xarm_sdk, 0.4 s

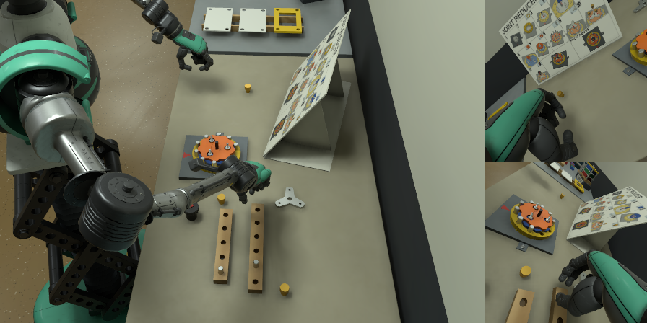R 400 -244 73, 2 2 -100, 59 81 3, 17, tips 15 31 125, 24 63 125, 6 63 126, -10 40 66, -22 39 59. L 396 258 100, 1 0 -100, -94 34 -1, 11, tips 17 -28 106, 17 -66 108, 6 -44 74, -10 -40 66, -21 -39 59. Base. Camera 141 -1041 1051, 21 67 -72, 95 -30 0
right.set_servo_cartesian([400.2, -244.2, 73.3, 178.3, 0.2, 143.8])
right.set_gripper_position(151)
right.move_thumb(14.7, 30.9, 124.5)
right.move_index(23.6, 62.7, 125.2)
right.move_middle(6.1, 63.1, 125.6)
right.move_ring(-9.9, 40.1, 65.9)
right.move_little(-21.6, 39.2, 59.0)
left.set_servo_cartesian([395.9, 257.9, 99.5, -179.6, -0.1, -109.7])
left.set_gripper_position(98)
left.move_thumb(17.1, -28.4, 106.0)
left.move_index(17.5, -65.5, 107.7)
left.move_middle(6.1, -43.5, 74.1)
left.move_ring(-9.9, -40.3, 65.8)
left.move_little(-20.9, -39.5, 59.2)
base.move(0.0, 0.0, 0.0)

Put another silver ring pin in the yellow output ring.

right.set_servo_cartesian([383.9, -341.8, 68.5, 178.8, -0.2, 140.9])
right.move_thumb(14.8, 30.9, 124.6)
right.move_index(23.6, 62.8, 125.1)
right.move_middle(6.0, 63.1, 125.6)
right.move_ring(-9.9, 40.3, 65.2)
right.move_little(-21.4, 39.2, 59.1)
left.set_servo_cartesian([395.9, 258.0, 99.6, -179.6, -0.1, -109.7])
left.move_thumb(18.0, -28.3, 106.3)
left.move_index(17.5, -65.8, 107.5)
left.move_middle(6.1, -43.7, 73.6)
left.move_ring(-9.9, -40.3, 65.6)
left.move_little(-21.1, -39.1, 59.2)
